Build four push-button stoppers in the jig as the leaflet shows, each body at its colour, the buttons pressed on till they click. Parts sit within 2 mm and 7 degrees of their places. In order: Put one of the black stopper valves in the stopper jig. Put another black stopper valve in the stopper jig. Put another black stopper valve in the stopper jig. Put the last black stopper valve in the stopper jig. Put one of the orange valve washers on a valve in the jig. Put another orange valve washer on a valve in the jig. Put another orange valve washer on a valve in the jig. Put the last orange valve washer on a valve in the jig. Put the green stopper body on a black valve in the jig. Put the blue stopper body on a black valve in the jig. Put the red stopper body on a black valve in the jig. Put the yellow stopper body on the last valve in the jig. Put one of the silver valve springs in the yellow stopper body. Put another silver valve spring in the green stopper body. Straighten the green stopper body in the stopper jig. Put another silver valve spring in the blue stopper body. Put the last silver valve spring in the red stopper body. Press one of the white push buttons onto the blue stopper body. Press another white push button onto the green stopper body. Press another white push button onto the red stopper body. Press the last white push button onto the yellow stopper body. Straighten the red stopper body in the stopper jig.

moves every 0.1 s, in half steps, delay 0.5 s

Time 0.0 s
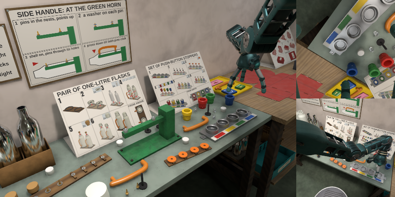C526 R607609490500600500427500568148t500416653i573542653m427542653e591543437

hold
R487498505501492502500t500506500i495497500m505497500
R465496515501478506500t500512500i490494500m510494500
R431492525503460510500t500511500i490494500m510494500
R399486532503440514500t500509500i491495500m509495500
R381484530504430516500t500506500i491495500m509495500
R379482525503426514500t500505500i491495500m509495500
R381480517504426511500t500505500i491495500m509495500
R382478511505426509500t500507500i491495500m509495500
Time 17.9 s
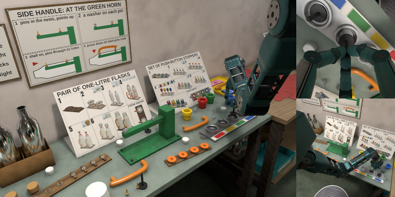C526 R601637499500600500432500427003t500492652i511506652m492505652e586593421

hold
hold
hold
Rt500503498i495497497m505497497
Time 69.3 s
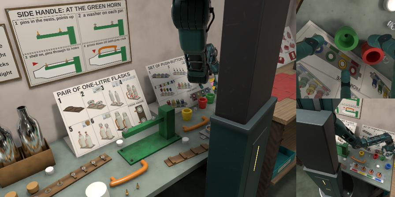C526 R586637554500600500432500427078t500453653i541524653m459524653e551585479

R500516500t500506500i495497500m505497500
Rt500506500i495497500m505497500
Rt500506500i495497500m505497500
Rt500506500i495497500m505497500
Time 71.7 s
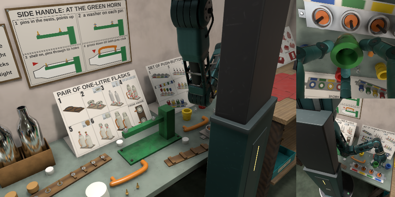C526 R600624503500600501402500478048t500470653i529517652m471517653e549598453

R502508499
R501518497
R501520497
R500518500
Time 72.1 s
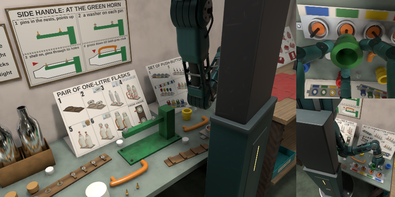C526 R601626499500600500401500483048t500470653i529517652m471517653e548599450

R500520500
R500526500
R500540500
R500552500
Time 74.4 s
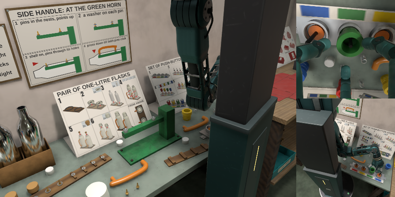C526 R603634503500600500402500481067t500459653i537521653m464521653e549598452

R520520588502486499500
R518520584502486499500
R513516564502490499500
R510512542502494499500
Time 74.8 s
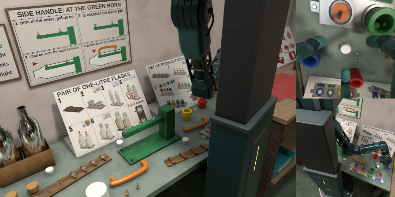C526 R606634520500600499404499471075t500455653i540523652m460523652e554594463

R505506520
hold
hold
hold
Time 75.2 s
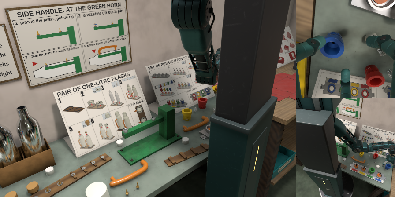C526 R611639542500600499408499460075t500455653i540523652m460523652e561581479

R503524501t500503499i498499500m502499500
R505544502t500506499i496498500m504498500
R504542500
R502530499t500505500i496498500m504498500
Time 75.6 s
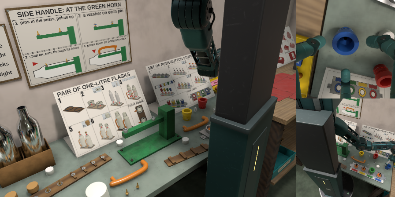C526 R611640546500600499409500459075t500455653i540523652m460523652e562579482

R500516500t500504500i496498500m504498500
Rt500504500i496498500m504498500
Rt500504500i496498500m504498500
Rt500504500i496498500m504498500
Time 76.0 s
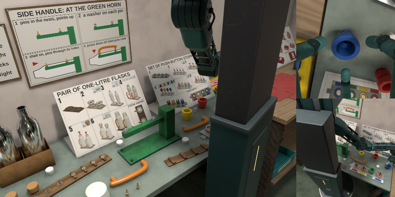C526 R612645546500600499409500459071t500457652i539522652m461522652e563578482

Rt500504500i496498500m504498500
R499498498t500504500i496498500m504498500
R500484496t500504500i496498500m504498500
R501468490t500500501i499500500m501500500
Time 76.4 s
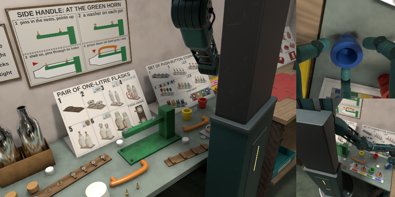C526 R612649546500600500409500459059t500464652i534519652m466519652e563578483

R504452475500502500500t500503499i495497499m505497499
R506440458500504500500t500505498i493496498m507496498
R510438440501506502500
R512442427501508502500t500506499i492496498m508496498
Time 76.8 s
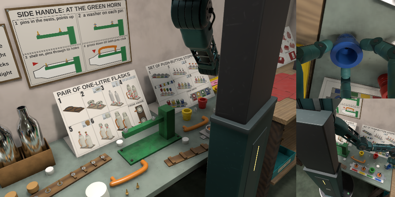C526 R612649545500600500409500459051t500468652i530517652m470517652e563578482

R512450420498508501500t500506499
R513456417498508501500
R512466420498510501500t500506498
R512476427498508501500
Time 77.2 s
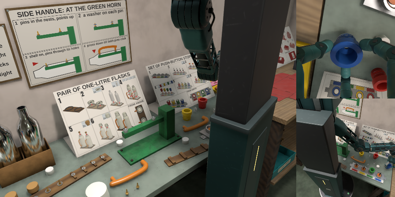C526 R613637539500600501408501460049t500469652i529517652m471517653e561585474

R510494444498506501500
R507510464
R504512482498502501500
hold
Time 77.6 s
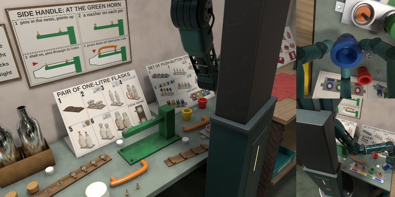C526 R616628523500600501406500465049t500469653i529517652m471517653e560590467

hold
hold
R499506498
R499514498
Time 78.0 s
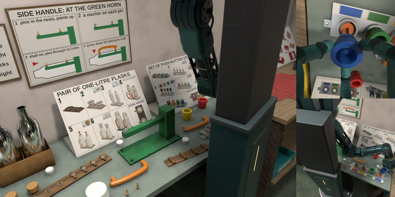C526 R617626511500600501405500470049t500469652i529517652m471517653e559593460

R499518498
R500518500
R500520500
R500526500
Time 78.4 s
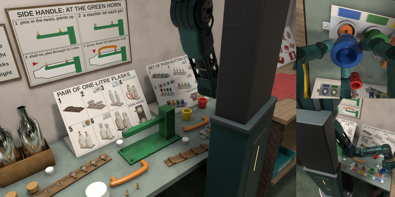C526 R618627510499600500405500470049t500469652i529517652m471517653e559593460

R500540500
R500552500
R500550500
R500538500
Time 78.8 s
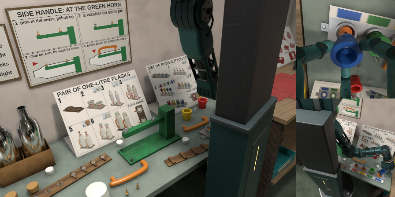C526 R618631510499600500405499470049t500469652i529517652m471517653e558594459

R500520500
hold
hold
hold
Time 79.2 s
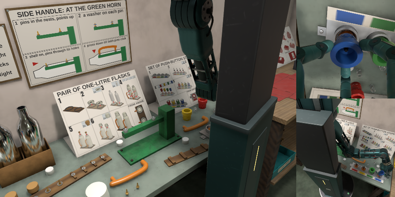C526 R618640510499600500405499470049t500469652i529517652m471517653e557594457

R500500500t500504498i494497498m506497498
Rt500501500i498499500m502499500
Rt500499500i501500500m499500500
R500496500t500499500i501501500m499501500
R498484501t500498500i502501500m498501500
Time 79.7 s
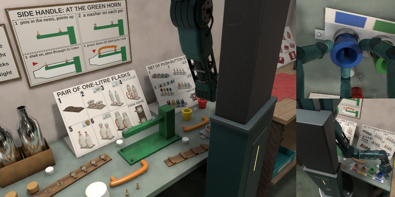C526 R618644510499600500405500470049t500469652i529517652m471517653e557595457

R493468504t500498500i502501500m498501500
R478458514500496500500t500494500i505503500m495503500
R461456524499494498500t500489500i509505500m491505500
R439470539500490500500t500490500i507504500
R422488549498488501500
R416502554498486501500t500497500
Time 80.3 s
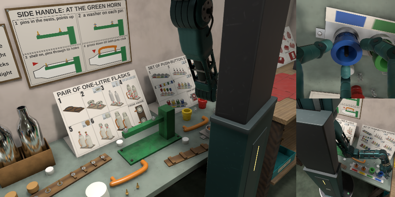C526 R617640510500600500405500470054t500466653i531518653m469518653e557595457

R414510555500486500500
R413514554501486502500
R415514553501486502500
R419516552500486500500
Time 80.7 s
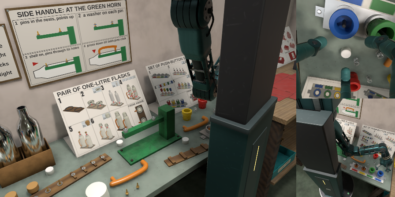C526 R607634517500600500406500465072t500456653i539522653m462522653e554595459

R423518550501488502500
R439516539501490502500
R462512526
R482506513
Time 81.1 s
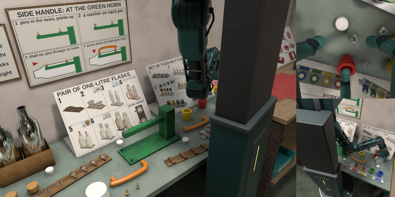C526 R586636530500600500411500454075t500454653i539523653m460523653e546595463

R495502503501498502500
hold
R500500500500500500500
hold
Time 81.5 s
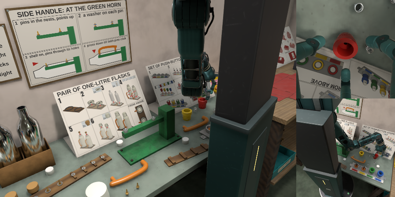C526 R572640539500600500415500447075t500454653i539523653m460523653e542594467

hold
R500522500t500503500i497498500m503498500
R500542500t500505500i495497500m505497500
R500544500t500505500
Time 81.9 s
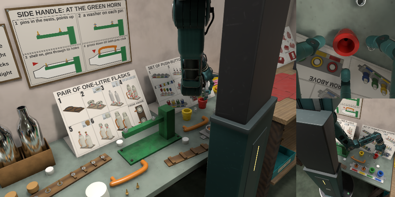C526 R572640539500600500415500447075t500454653i539523653m460523653e541594467

R500532500t500505500i495497500m505497500
R500516500t500505500i495497500m505497500
Rt500505500i495497500m505497500
Rt500505500i495497500m505497500
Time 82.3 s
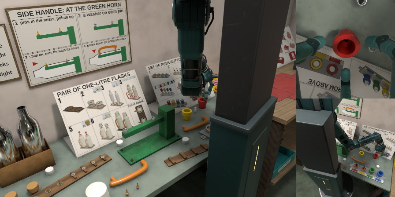C526 R571645540500600500415500447070t500457653i537521653m463522653e541594467

Rt500505500i495497500m505497500
Rt500505500i495497500m505497500
R499498498t500501499i498499499m502499499
R500484496t500504499i494497498m506496498
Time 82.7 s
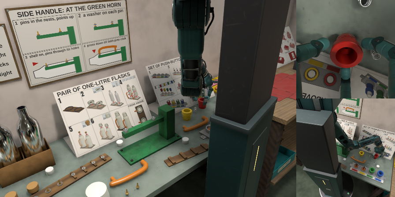C526 R571649540500600500415500447057t500463653i531518653m468518653e541594466

R500464488500502500500t500506498i492495497m509495497
R499446470500508500500m508495497
R498436451500512500500
R497442430500516500500
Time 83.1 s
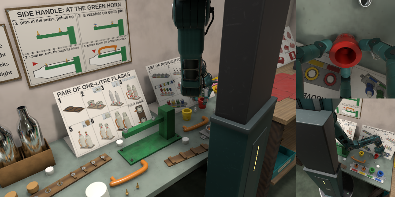C526 R571649540500600500415500447050t500466653i529517653m471517653e541594466

R498454414498520501500
R496466403498522501500
R496474399498522501500
R496480399498524501500
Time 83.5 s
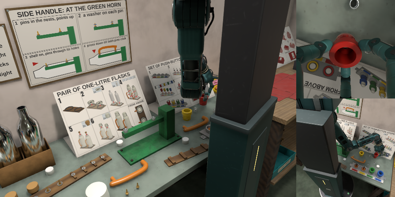C526 R571638533500600501413500451049t500467652i528516653m472516653e540596462

R496480399497524499500
R496480399497522499500
R496480399498524501500
R495484402498524501500
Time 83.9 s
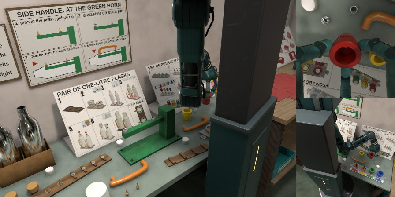C526 R571630513500600501406500466049t500467652i528516653m472516653e538600449

R496490408498522501500
R497504430498516501500
R499516457497510499500
R500512479
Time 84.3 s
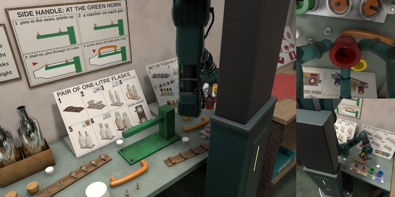C526 R570625491500600501401500483049t500467652i528516653m472516653e534603435

hold
R500500500498500501500
hold
hold
